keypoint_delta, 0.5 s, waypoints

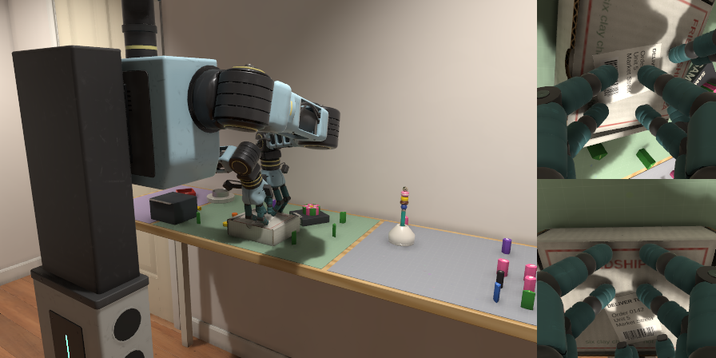R 9 378 1218, 3 100 6, 82 1 -58, 20, tips 19 -18 131, 19 18 131, -19 16 131, -19 -18 131. L -22 368 1140, 18 84 51, 29 -54 79, 14, tips 18 16 131, 19 -14 131, -19 -23 133, -19 16 131. Base. Camera 1245, 0 22 97, 100 1 0

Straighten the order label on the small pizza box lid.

R500506500497500502505500497t500501500i500500500m500506502r500499500 L501500502501497505499502498t500500500i500498501m500509497r500501500 B500500500
